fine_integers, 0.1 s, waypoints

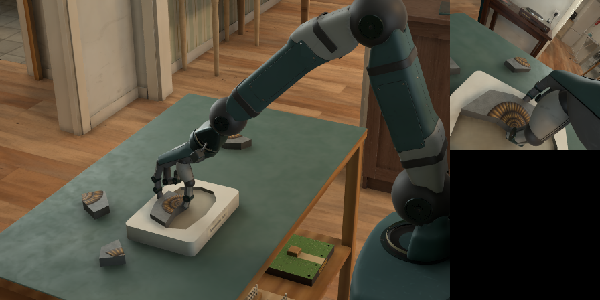R 566 35 49, 4 16 -99, 98 -20 0, 34, tips 15 13 124, 15 80 125, 6 45 63. Base. Camera -98 1212 882, 37 -80 -47, -91 -41 -2
56643,3527,4876,-23422,-19219,-2016,3447,1499,1308,12413,1503,7979,12530,620,4532,6264,0,0,0

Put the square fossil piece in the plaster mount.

56617,3525,4881,-23604,-19068,-2025,3657,1496,1090,12418,1494,8200,12537,622,4541,6266,-39,-1,3
